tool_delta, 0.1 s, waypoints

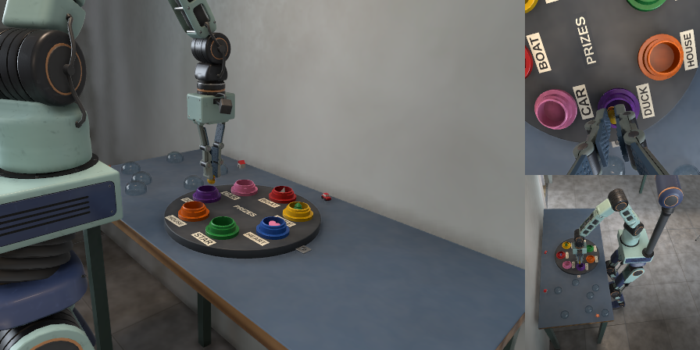R -110 318 940, 1 100 0, -72 1 -69, 10. Base. Camera 412, 1 33 94, 100 -4 0

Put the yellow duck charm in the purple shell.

R492506508500499501498 B500499500
